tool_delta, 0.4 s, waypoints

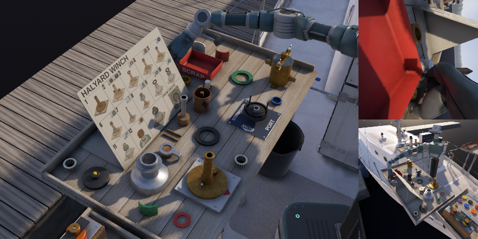R -24 1075 1408, -55 81 22, -37 1 -93, 20, tips 15 22 124, 15 71 125, 6 44 74, -10 40 66, -22 39 59. Base. Camera 1094, 1 71 71, 100 -1 0

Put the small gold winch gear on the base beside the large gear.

R501500502500499501490t500506500i500492500m500500500r500500500l500500500 B500500500
